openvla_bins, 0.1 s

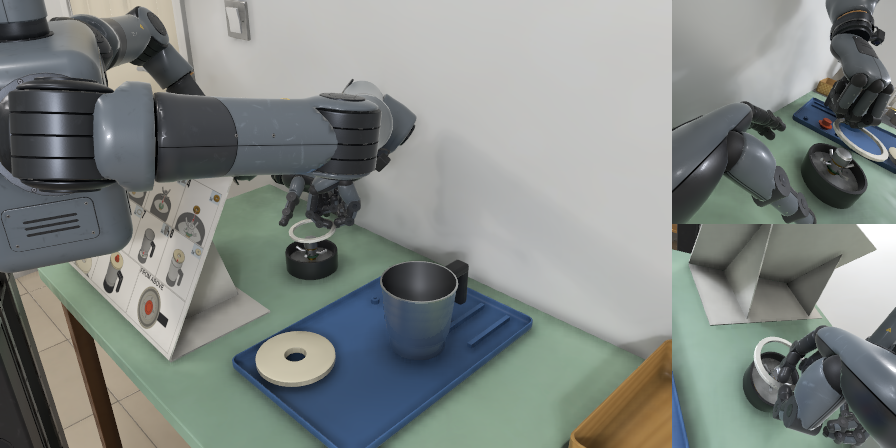R -6 5 1143, 3 91 41, -98 -6 20, 0, tips 17 36 108, 24 53 110, 6 44 66, -13 42 57. L -47 -12 1267, 3 87 -49, -99 9 9, 96, tips 17 13 122, 29 -106 123, 6 -107 125, -13 -40 66. Base. Camera 618, -4 -89 -45

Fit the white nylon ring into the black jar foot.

129 130 131 127 135 132 0 128 128 128 128 128 128 128 128 128 128 128 128 128 128 128 128 128 128 255 128 128 128 128 128 128 128 128 128 128 128 128 128 128 128
